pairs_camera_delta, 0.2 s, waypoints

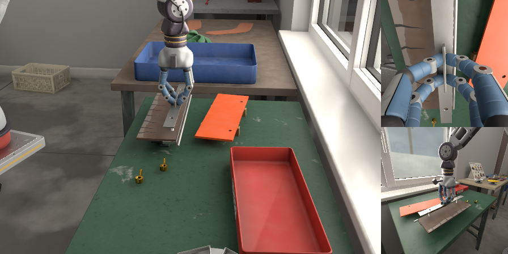R -38 -81 1221, 1 91 42, 99 4 -9, 0, tips 18 -7 146, 18 7 146, -18 7 146, -18 -7 146. Base. Camera 532, 0 -91 -42

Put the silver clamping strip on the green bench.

position x=+2 y=+1 z=-34 rotation rx=+0.0 ry=+0.9 rz=+0.4 thumb thumb_x=+0 thumb_y=+25 thumb_z=-16 index index_x=+0 index_y=-37 index_z=-26 middle middle_x=+0 middle_y=-36 middle_z=-25 ring ring_x=+0 ring_y=+35 ring_z=-25 | base forward=+0 left=+0 turn_left=+0.0
